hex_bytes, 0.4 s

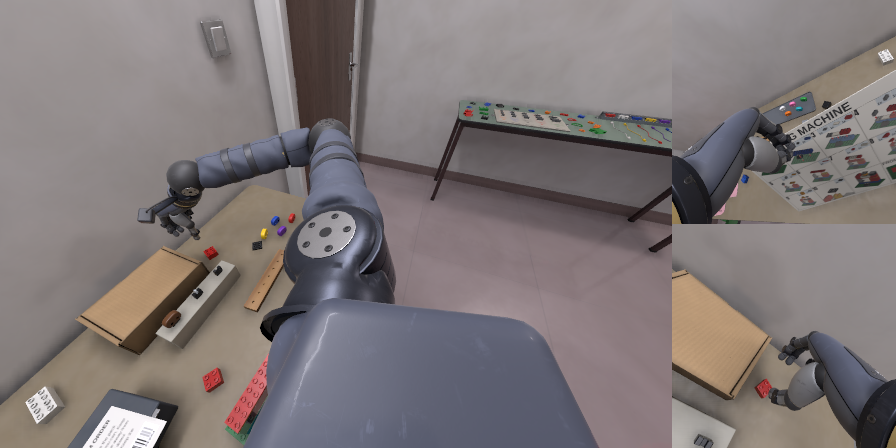R -416 465 416, 0 100 -1, -95 0 32, 46, tips 15 16 125, 24 77 125, 6 77 125, -10 40 66, -22 39 60. L -388 281 -396, 0 100 0, 99 0 -12, 0, tips 15 -41 124, 23 -50 125, 6 -49 125, -10 -41 60, -22 -40 55. Base. Head -83 46. Camera 602, 0 72 70, 100 0 0

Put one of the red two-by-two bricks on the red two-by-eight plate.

6FD8289CF800801B8783D800800800800800800800800800800800800800800800800800800800800800FFF800800800800800800800800800800800800800800800800800800800800
